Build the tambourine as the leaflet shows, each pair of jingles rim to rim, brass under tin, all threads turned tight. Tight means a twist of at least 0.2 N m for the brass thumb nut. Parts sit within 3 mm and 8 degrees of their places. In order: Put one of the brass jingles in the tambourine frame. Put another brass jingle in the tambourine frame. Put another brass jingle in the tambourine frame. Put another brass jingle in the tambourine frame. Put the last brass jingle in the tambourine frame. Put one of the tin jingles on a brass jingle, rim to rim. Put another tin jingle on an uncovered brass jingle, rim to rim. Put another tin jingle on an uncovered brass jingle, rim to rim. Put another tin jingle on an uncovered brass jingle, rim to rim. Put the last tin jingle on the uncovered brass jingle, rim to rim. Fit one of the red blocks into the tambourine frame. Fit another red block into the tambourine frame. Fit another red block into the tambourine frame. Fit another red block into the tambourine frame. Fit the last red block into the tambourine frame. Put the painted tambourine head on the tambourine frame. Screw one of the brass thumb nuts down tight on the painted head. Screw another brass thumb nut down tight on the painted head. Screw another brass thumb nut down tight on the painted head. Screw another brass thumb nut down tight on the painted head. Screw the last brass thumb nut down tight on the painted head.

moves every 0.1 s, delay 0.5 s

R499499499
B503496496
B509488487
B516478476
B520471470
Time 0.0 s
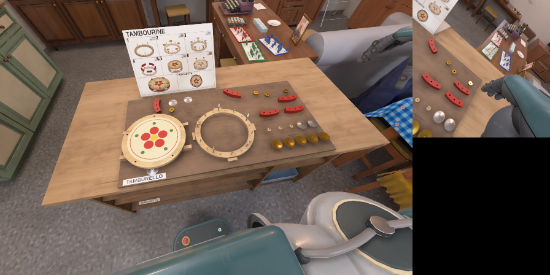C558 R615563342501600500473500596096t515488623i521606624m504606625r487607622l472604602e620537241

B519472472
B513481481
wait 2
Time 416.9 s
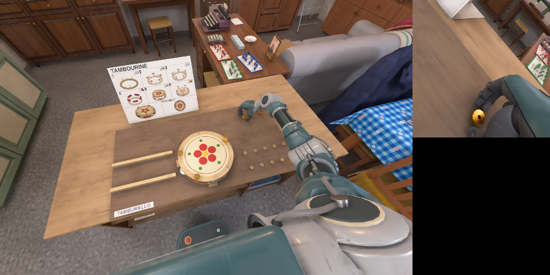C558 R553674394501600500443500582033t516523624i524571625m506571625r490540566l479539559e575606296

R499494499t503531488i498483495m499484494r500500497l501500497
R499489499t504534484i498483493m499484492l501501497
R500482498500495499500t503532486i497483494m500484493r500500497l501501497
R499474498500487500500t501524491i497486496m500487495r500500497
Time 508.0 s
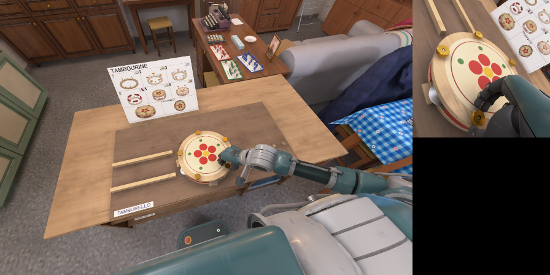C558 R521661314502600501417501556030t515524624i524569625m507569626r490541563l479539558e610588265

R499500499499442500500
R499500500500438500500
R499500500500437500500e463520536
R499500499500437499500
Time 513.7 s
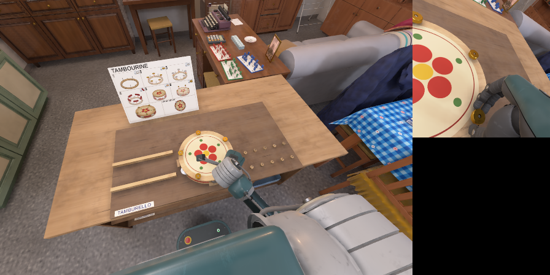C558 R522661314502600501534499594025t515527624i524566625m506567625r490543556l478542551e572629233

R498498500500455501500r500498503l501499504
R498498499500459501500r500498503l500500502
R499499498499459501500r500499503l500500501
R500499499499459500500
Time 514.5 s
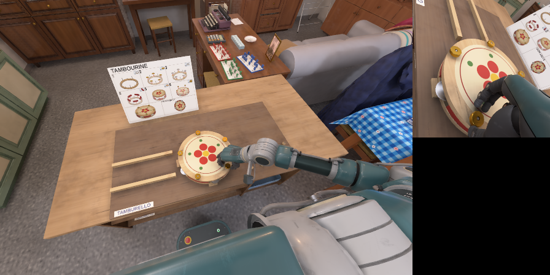C558 R521661314502600501407501537029t515524624i524569625m506569625r490539564l479539559e611585269

R499500499500437500500
R499500499499437499500e462514538
R499500499499438499500
R500499500499448499500
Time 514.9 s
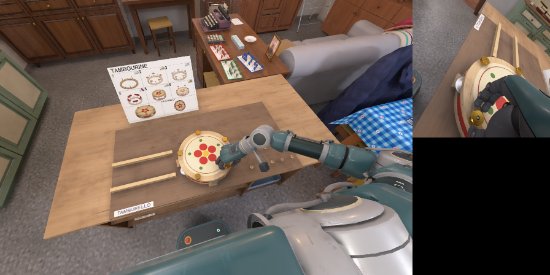C558 R522661314501600501402502478029t515524624i524569625m506569625r490540565l479539559e606587277

R500500499500461499500
R500500499500477499500
hold
hold
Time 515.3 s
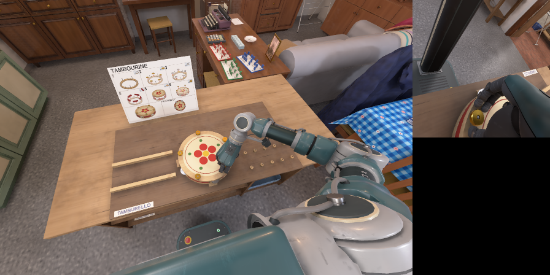C558 R521662314500600502452501412029t515524624i524569625m506569625r490540566l479539559e593595290

hold
Rt500505500i500496500m500495500
R500499499501501499500
Rt500505500i500496500m500495500
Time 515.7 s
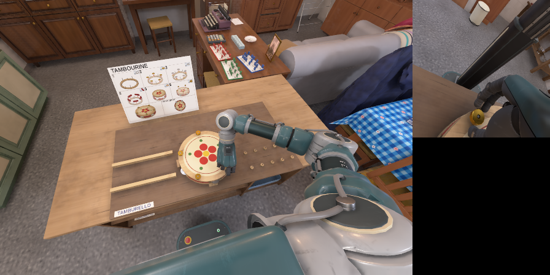C558 R522662314500600501508501400029t515524624i524569625m506569625r490540566l479539559e583597298

R500500499500502500500t500500499i500496500m500497500
R500500499500505500500t501509497i499497499m500497498
R500499499500510500500t502522493i498492497m500491496r500500497l500500498e506496498
R500499499500520500500t504532487i498487495m499487493l501500497
R499499499500532500500t504532487i498487495m499485493r500500497
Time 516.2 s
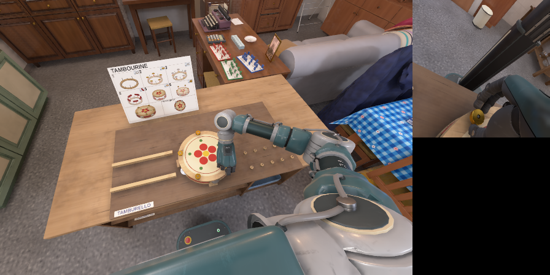C558 R522662314500600501508501400023t515527625i524566625m506565625r490540566l479539559e583597298

R499498498501543500500t503524491i498489497m499487495r500500497l501501497
R499498498501550500500t502519494i498492498m500489496r500500497
R499498498500553501500t502518494i499492498m500490496r500500497l500500498
R499498499500554501500t502519494r500500497l500500498
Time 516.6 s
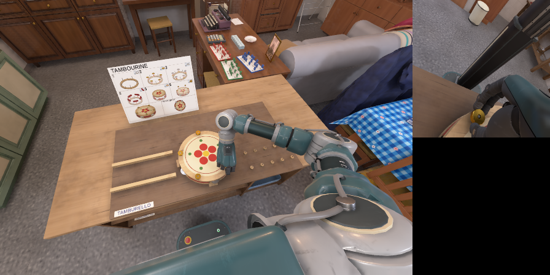C558 R522662314501600501501501400018t515530624i523563624m506563625r490540565l478539559e584597297

R498498499501554500500l500500498
R498498499501554500500r500501498l500501498
R499498499501551500500t502518494i499493497
R499499499501547500500t501514495i499495498m500492497l500501499
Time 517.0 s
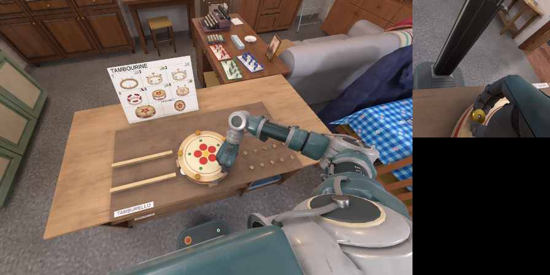C558 R522662314501600501450502414017t515531624i523562625m505563625r490540561l479540555e593594290

R499500499501541500500t502515495i499494498r499501499l500501499e513489481
R499500499501534501500
R499500499501523501500r499501499
Rt502518494i498493498m500490496r500502499
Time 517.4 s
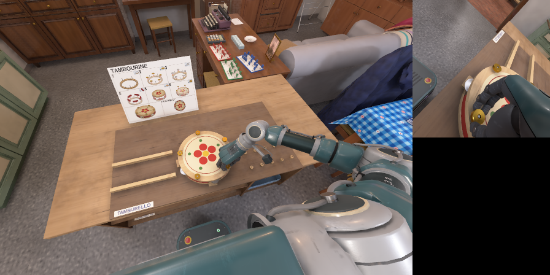C558 R522662314502600501404502471017t515531624i524562625m506563625r490540558l479540552e605587279

R499500499500503500500t501513496i499496499m500493497
hold
hold
hold
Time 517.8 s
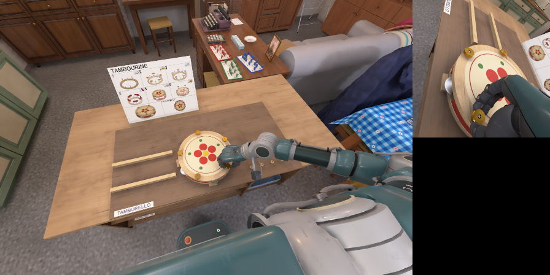C558 R522662314501600501404501527017t515531624i524562624m506563625r490541556l478542551e610582272

hold
hold
hold
hold
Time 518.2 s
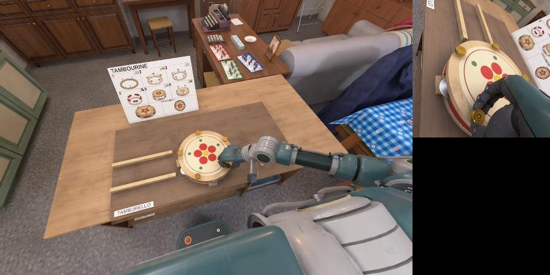C558 R522662314501600501407500536017t514531624i524562625m507563625r490543556l478542551e611583270

hold
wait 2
R499499499500502500500t502515496i499495499m499492497
R498499499500505500500i499494498
R499499499501511500500t502516495
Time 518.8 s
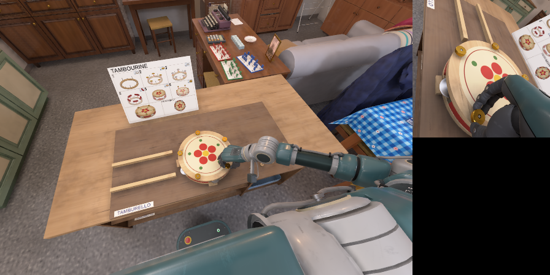C558 R522662314501600501407500536017t514531624i524562625m507563625r490543556l478542551e611583270

R499499499501517500500
R499499499500524500500
R499499499500530500500m500491496
R499499499500533500500t503517495e490534467
R499499499501533499500t503519494i499493498m500489496
R499499499501527499500t503522492i498491497m499488495
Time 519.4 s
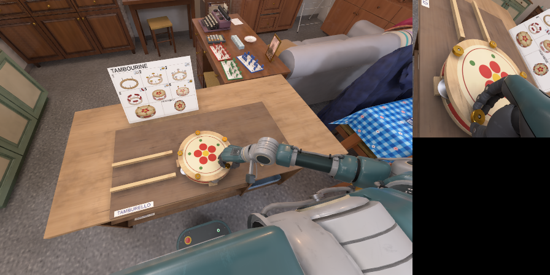C558 R522662314501600501411500545017t514531624i524562625m506563625r490543556l478542551e611584268

R498500499501520499500t503523492
R499500500500511500500t503519494i498492498m499489495
Rt503515495i499495498m500491496
Rt504516495i499494498m500490496
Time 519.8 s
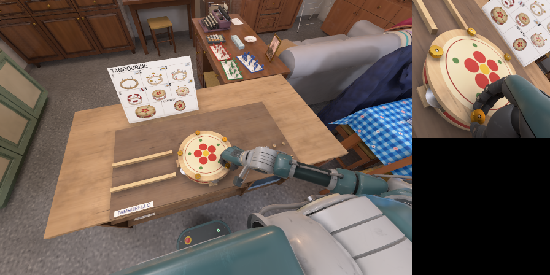C558 R522662314500600501432500573017t514531624i524562625m506563625r490543556l478542551e609592260

Rt504519493i499493497m500489495
Rt504522492i499492497m499488494
R499499499500504500500i499491497
R498499499500509500500t503522492
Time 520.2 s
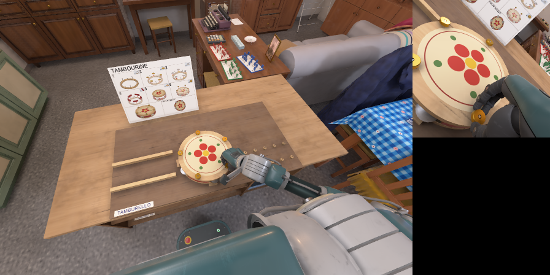C558 R522661314501600501456499590017t514531624i523562625m506564625r490543556l478542551e604603251

R498499499500517500500m500488495
R498499499500526500500
R499499499501530500500
R499499500501526499500
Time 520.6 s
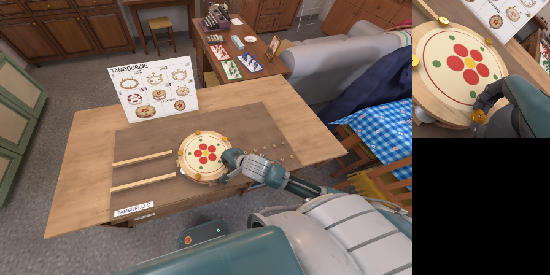C558 R522661314501600501456499590016t515531624i524562624m506563625r490543556l478542551e604603251

R499499500500517499500t507522492m500486494e480516492
hold
hold
hold
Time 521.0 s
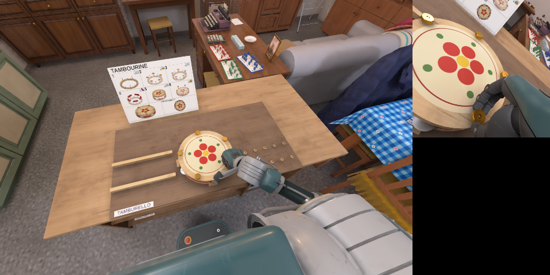C558 R522661314500600500477500597016t513531624i524561624m506564625r490543556l478542551e597611245

R499499499500506500500t509522492
R499499499500514500500
R499499500500524500500
R499499500500529500500t510522492
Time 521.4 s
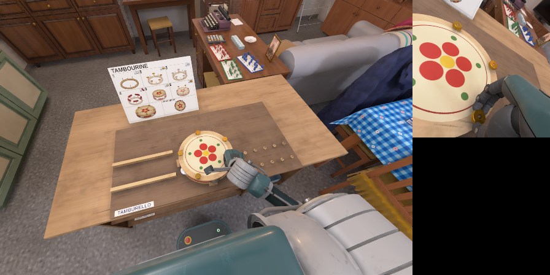C558 R522662314501600501502499600016t511532623i525561624m507564625r490543556l478542551e589619240

R499499500501528500500
R499499500501522499500
R500499499500512499500t511522492
hold
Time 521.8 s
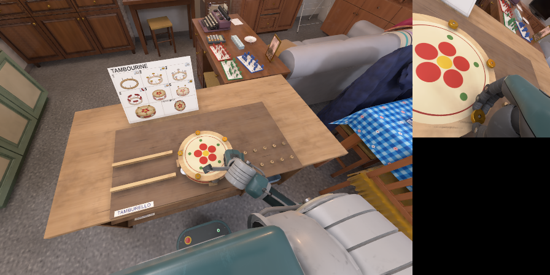C558 R522662314501600500514499599016t512532624i525561624m507564625r490543556l478542551e582624238

R500500499500501500500
Rt512523492i497493498m498485493
hold
Rt507512497i499496499m499492497
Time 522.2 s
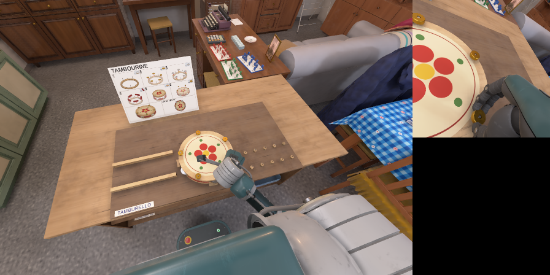C558 R522662314501600501544499590015t512532624i525560624m507564625r490543556l478542551e571629235

Rt499500500i501499499m501500500
Rt499499500i501500500m501501501
Rt500499500i500502500m501502500
R500500499t501498500i499502500m501502500
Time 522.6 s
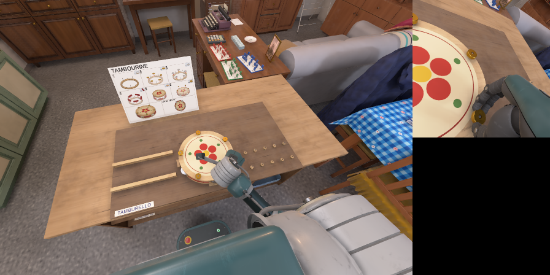C558 R522662314501600501547499588015t512532624i525560624m507564625r490543556l478542551e569630235

Rt501498500i499503500m501503500e502500503
R499496499t502490500i500510500m500508500r500498504l501498502
R499488499t502486500i499518500m499513500r500499504l501497503
R503476502500497500500t502483500i499519501m499516500r500497505l500500504
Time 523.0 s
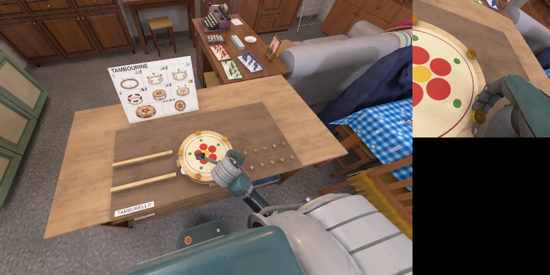C558 R522662314501600501547499588019t511530624i526561624m506565626r490543556l478542551e569630235

R510465507500492500500i499511501m500510500r500499505l500499505
R526466515500482500500t501494500r500499505e542479516
R543478524500469499500m500501500r500501503l501499503
R557490531499460499500r500500502
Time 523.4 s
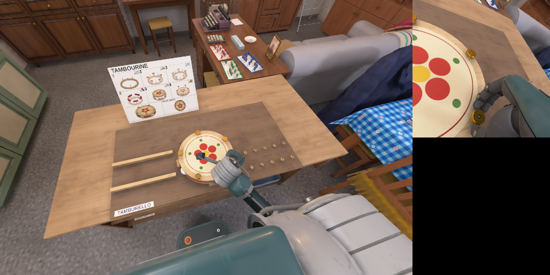C558 R522660314501600501548499588032t513523624i525569625m507572625r490542558l478540552e569630236

R561495533499457500500l500500501
R557495531500458501500r500500501l500500501
R549495527500461501500
R542495524500466501500
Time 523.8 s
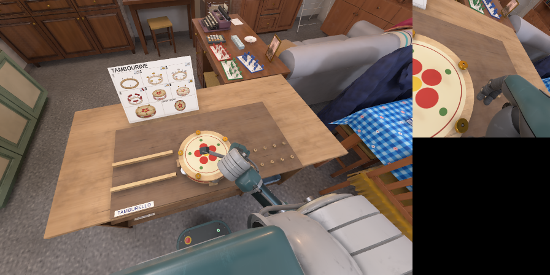C558 R529649319501600501532499595060t514509624i524584626m507584625r490540564l478539558e585622242

R534497519501474501500
R525500514501482501500
R513501506501491501500
R505500502
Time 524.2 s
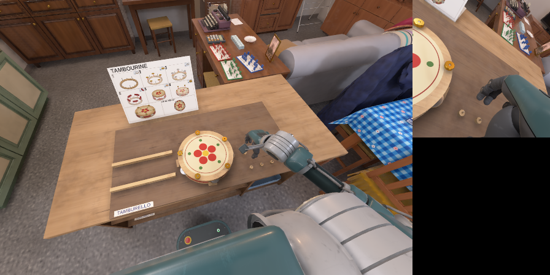C558 R551647331502600500475501597060t515509624i524584626m506584625r490540566l479539559e613589246

hold
hold
hold
hold
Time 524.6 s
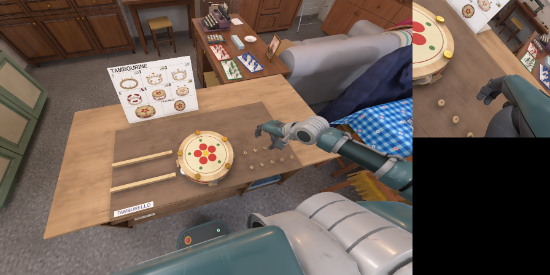C558 R563646338501600500446501584060t515509624i524584626m506584625r490540566l479539559e618573251

hold
hold
hold
hold
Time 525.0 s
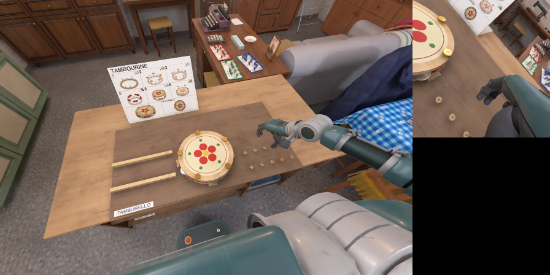C558 R565646339501600501444500583060t515509624i524584626m506584625r490540566l479539559e618572252

hold
hold
hold
hold
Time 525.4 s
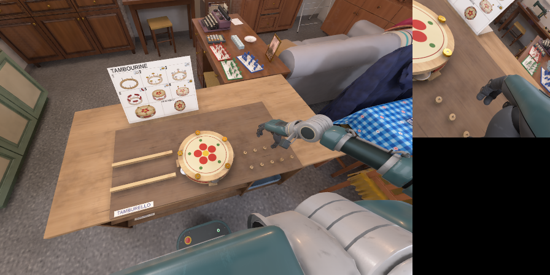C558 R565646339501600501444500583060t515509624i524584626m506584625r490540566l479539559e618572252

hold
hold
hold
hold
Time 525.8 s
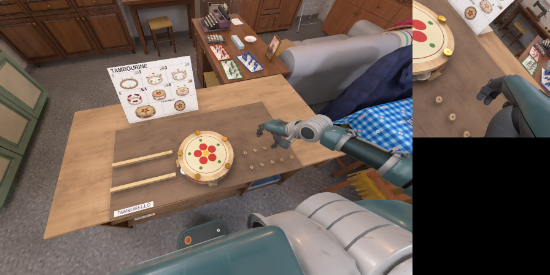C558 R565646339501600501444500583060t515509624i524584626m506584625r490540566l479539559e618572252

done
